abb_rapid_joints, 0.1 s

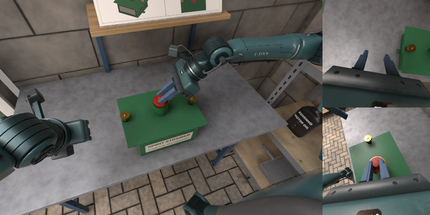R joints 55 73 -64 125 -101 47 -3, 436 -195 164, 42 52 -74, 79 -61 1, 18. L joints 99 35 -110 108 66 -50 -127, 513 63 159, 45 -29 -84, -52 -85 1, 46. Torso joints 409. Base. Camera 205 77 552, 41 -48 -78, -74 -68 3
T_ROB_R: MoveAbsJ [54.7,73.1,-64.5,124.9,-101.2,46.5,-3.3], vmax, fine, tool0;
T_ROB_R: g_MoveTo 18.2;
T_ROB_L: MoveAbsJ [98.9,34.6,-110.3,108.1,66.4,-50.3,-126.9], vmax, fine, tool0;
T_ROB_L: g_MoveTo 46.0;
Set_torso [409.1];
Set_base [0.0,0.0,0.0];

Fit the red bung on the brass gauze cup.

T_ROB_R: MoveAbsJ [54.2,72.0,-65.2,123.8,-102.0,47.0,-3.4], vmax, fine, tool0;
T_ROB_R: g_MoveTo 0.0;
T_ROB_L: MoveAbsJ [98.9,34.3,-110.3,107.5,67.0,-50.2,-127.5], vmax, fine, tool0;
Set_torso [407.8];
Set_base [0.1,0.0,0.0];
